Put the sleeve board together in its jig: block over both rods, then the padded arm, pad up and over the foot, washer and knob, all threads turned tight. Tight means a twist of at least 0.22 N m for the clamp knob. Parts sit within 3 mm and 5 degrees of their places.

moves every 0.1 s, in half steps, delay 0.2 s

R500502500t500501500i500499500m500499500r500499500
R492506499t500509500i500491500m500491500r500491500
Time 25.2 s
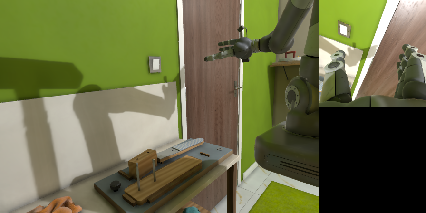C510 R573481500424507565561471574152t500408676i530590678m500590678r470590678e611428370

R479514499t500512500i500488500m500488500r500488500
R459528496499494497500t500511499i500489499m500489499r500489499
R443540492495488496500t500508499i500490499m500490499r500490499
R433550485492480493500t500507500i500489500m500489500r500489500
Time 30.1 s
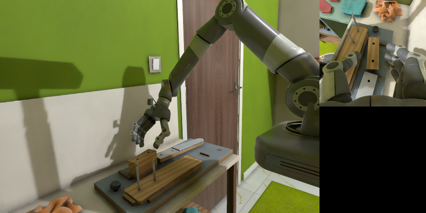C510 R481574431462572442417500555064t500456675i530544678m500544678r470544678e567455437

R491552484t500510498i500496499m500496499r500496499
R494532492t500501500i500498500m500498500r500498500
R499514497t500506500i500496500m500496500r500496500
Rt500497501i500499500m500499500r500499500
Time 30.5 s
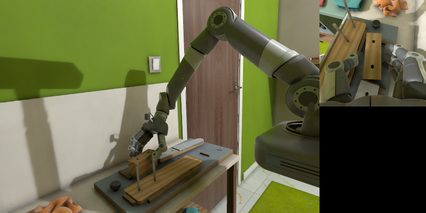C510 R479585428462572442417500555055t500461675i530540678m500540678r470540678e562461441

hold
Ri500501500m500501500r500501500
Rt500504500i500496500m500496500r500496500
Rt500510500i500489500m500489500r500489500
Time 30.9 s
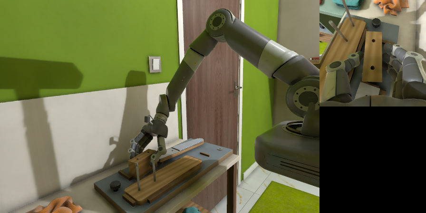C510 R479586428461572442417500555055t500460676i530538678m500538678r470538678e562461441

Rt500506499i500498500m500498500r500498500
Rt500502500i500499500m500499500r500499500
Rt500501500i500499500m500499500r500499500
Rt500510498i500493499m500493499r500493499
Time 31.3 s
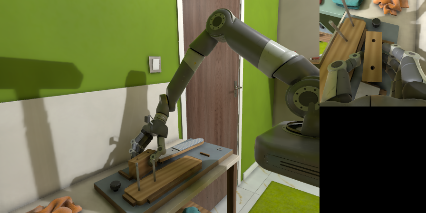C510 R479586428461572442417500555044t500466675i530533678m500533678r470533678e562461441

Rt500519495i500489498m500489498r500489498
Rt500522492i500488497m500488497r500488497
hold
Rt500522493i500488497m500488497r500488497
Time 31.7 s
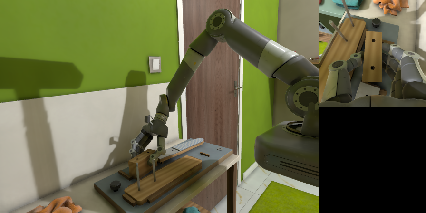C510 R479586428461572442417500555039t500469675i530531678m500531678r470531678e562461441

Rr500487497
Rm500487497
hold
R500500500
R499490497
R498476493500502500500
R498458482500504500500
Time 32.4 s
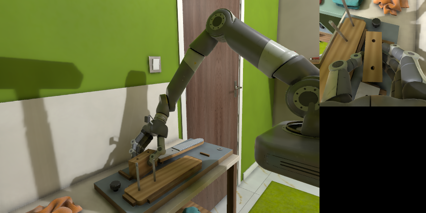C510 R479586428461572442417500555038t500469675i530530678m500530678r470530678e563461440

R498442470500506500500t500520493m500489497r500489497
R501430456500510500500
R504422446500512500500
R508420441500512500500
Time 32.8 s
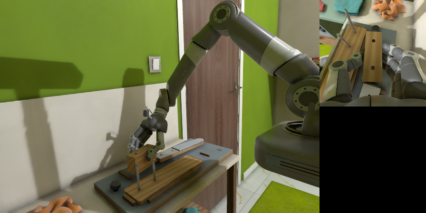C510 R478575423459572444419500559038t500469675i530531678m500530678r470530678e568451432

R511424440500512500500
R514430437498510499500
R516440438498510499500
R519458441500510500500
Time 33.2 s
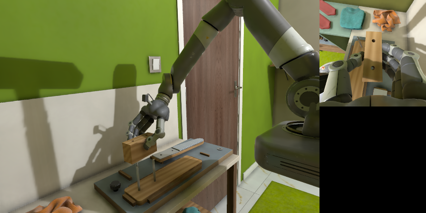C510 R480558410454572449425500567038t500469675i530530678m500530678r470530678e578439416

R520478450499508502500
R517502464497504501500
R512522479498502499500
R506526489
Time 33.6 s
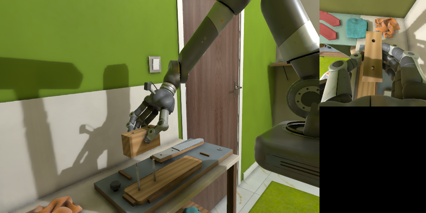C510 R484550398450572452430499572038t500469675i530530678m500530678r470530678e585433407

R503520497
R502512501
hold
R500502500
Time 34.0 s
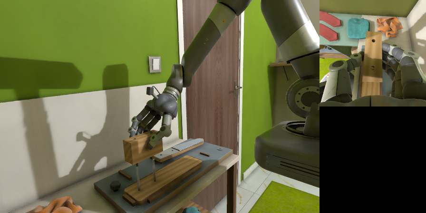C510 R485555396450572451431500572038t500469675i530530678m500530678r470530678e583434408

hold
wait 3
R502502501
R502504501502502501500
R500506500
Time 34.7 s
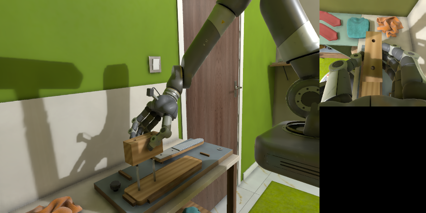C510 R485555396450572451431500572038t500469675i530530678m500530678r470530678e583434408

R501506498
R500508500
R500510500
R500512500
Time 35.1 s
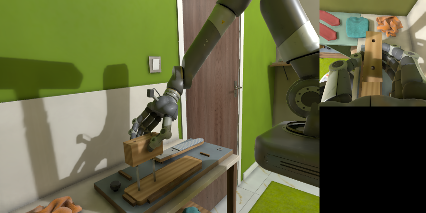C510 R485556396449572452431500573038t500469675i530530678m500530678r470530678e583434408

R502512501
R502512501
R500510500
R500510500
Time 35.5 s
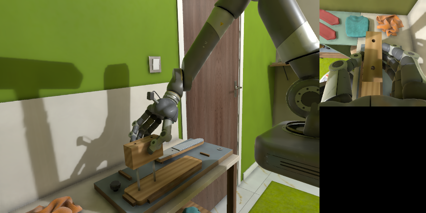C510 R485559396449572452431500572038t500469675i530530678m500530678r470530678e582435410

R500512500
R502512501
R502512501
R500508500
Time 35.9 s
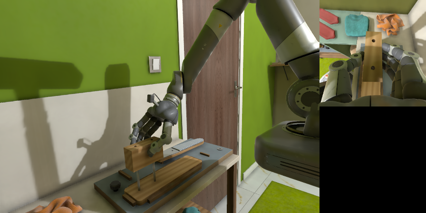C510 R485561396449572452431500572038t500469675i530530678m500530678r470530678e580436411

R500504500
hold
hold
R500508500
